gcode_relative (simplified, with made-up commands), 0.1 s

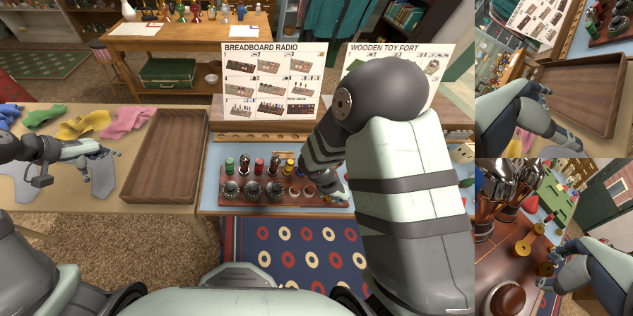R 392 -308 814, 1 0 -100, -9 -100 0, 33, tips 13 16 105, 20 63 106, 6 62 105, -8 34 56. L 402 387 975, 0 0 -100, -86 50 0, 61, tips 12 11 103, 13 -89 104, 5 -36 62, -9 -34 55. Base. Camera 126 9 1396, 59 1 -80, 2 -100 1

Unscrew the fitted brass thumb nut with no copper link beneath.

T1 G91 G1 X-0.5 Y0.0 Z0.3 A0.0 B-0.1 C-0.6 S33.9
T2 G91 G1 X0.0 Y0.0 Z0.0 A0.0 B0.0 C0.0 S61.3
